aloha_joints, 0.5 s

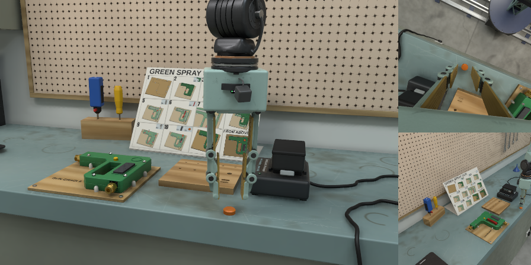R joints 25 43 119 0 18 -39, 633 -277 63, 0 0 -100, -25 97 0, 46. Torso joints 164. Camera -65 -395 349, 94 25 -24, 26 -97 1
[0.430, 0.746, 2.076, -0.002, 0.321, -0.683, 0.26, 0.164]

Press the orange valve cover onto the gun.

[0.428, 0.778, 2.080, -0.009, 0.285, -0.675, 0.22, 0.164]
